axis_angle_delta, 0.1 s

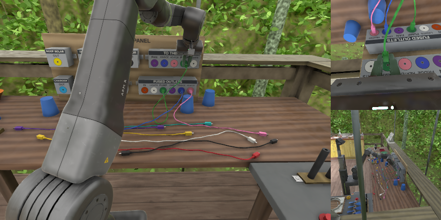R 711 -315 259, 53 -1 -85, 3 100 0, 13. Base. Camera -136 -151 443, 89 -7 -46, -7 -100 2

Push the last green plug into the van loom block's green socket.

position: 0.0 0.1 0.0; rotation: -0.07 0.31 0.95 0.1; gripper: 0.0
base: 0.0 0.0 0.0
